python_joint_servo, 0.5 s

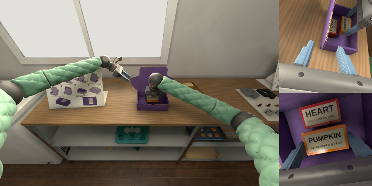R joints 55 35 -63 109 51 -96 63, 765 -98 901, 26 0 -97, -2 -100 -1, 89. L joints 78 42 -83 88 123 -57 -58, 869 86 1011, -4 -77 -64, -100 2 4, 50. Torso joints 712. Base. Head 0 40. Camera 150 1 1479, 76 0 -65, 0 -100 0
right.servo_j([0.962, 0.613, -1.101, 1.907, 0.883, -1.677, 1.105])
right.gripper.move(0.089)
left.servo_j([1.355, 0.728, -1.449, 1.529, 2.142, -0.997, -1.014])
left.gripper.move(0.050)
torso.move(0.712)
base.move(0.000, 0.000, 0.000)
head.move(-0.001, 0.699)

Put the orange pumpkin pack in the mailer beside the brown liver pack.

right.servo_j([0.921, 0.615, -1.140, 1.873, 0.835, -1.608, 1.100])
right.gripper.move(0.102)
head.move(0.002, 0.699)
